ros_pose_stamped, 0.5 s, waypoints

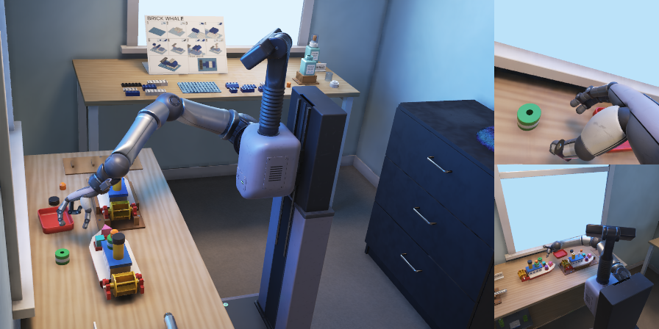R 650 95 84, 19 41 -89, 91 -42 -1, 51, tips 12 8 105, 20 71 105, 6 71 105, -8 34 55. Base. Camera 757 1561 1063, -34 -82 -46, -94 33 11
pose: {position: {x: 0.6499, y: 0.0948, z: 0.0836}, orientation: {x: -0.820, y: -0.523, z: -0.195, w: 0.128}}
gripper: {position: 0.0505}
thumb: {thumb_x: 0.0123, thumb_y: 0.0077, thumb_z: 0.1046}
index: {index_x: 0.0202, index_y: 0.0709, index_z: 0.1052}
middle: {middle_x: 0.0058, middle_y: 0.0707, middle_z: 0.1051}
ring: {ring_x: -0.0082, ring_y: 0.0340, ring_z: 0.0552}
base: {forward: 0.0000, left: 0.0000, turn_left: 0.000}

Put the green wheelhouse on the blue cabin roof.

pose: {position: {x: 0.6818, y: 0.1337, z: 0.0531}, orientation: {x: -0.792, y: -0.558, z: -0.204, w: 0.141}}
gripper: {position: 0.0507}
thumb: {thumb_x: 0.0124, thumb_y: 0.0074, thumb_z: 0.1045}
index: {index_x: 0.0202, index_y: 0.0711, index_z: 0.1052}
middle: {middle_x: 0.0058, middle_y: 0.0709, middle_z: 0.1051}
ring: {ring_x: -0.0082, ring_y: 0.0339, ring_z: 0.0550}
base: {forward: 0.0001, left: 0.0002, turn_left: 0.000}
